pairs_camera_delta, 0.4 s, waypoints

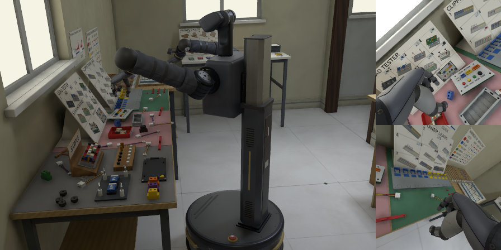R -103 -283 2165, 1 95 32, -74 -21 64, 28, tips 14 17 125, 15 77 126, 6 43 74, -10 40 66, -22 39 60. L -340 -155 1859, 5 91 41, 99 2 -16, 30, tips 15 -16 124, 15 -77 125, 7 -43 74, -10 -40 66, -21 -39 59. Base. Camera 659, -4 -94 -35

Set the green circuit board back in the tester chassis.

R: position x=-98 y=+19 z=-38 rotation rx=-7.4 ry=-13.9 rz=+0.2 grip=+2 thumb thumb_x=+0 thumb_y=-1 thumb_z=+0 index index_x=+0 index_y=+1 index_z=+0 middle middle_x=+0 middle_y=-1 middle_z=-1 ring ring_x=+0 ring_y=+0 ring_z=+0 little little_x=+0 little_y=+0 little_z=+0 | L: position x=-31 y=+14 z=+15 rotation rx=+12.2 ry=-0.3 rz=-2.1 grip=+1 thumb thumb_x=+0 thumb_y=+0 thumb_z=+0 index index_x=+0 index_y=+0 index_z=+0 middle middle_x=+0 middle_y=+0 middle_z=+0 ring ring_x=+0 ring_y=+0 ring_z=+0 little little_x=+0 little_y=+0 little_z=+0 | base forward=+0 left=+0 turn_left=+0.0
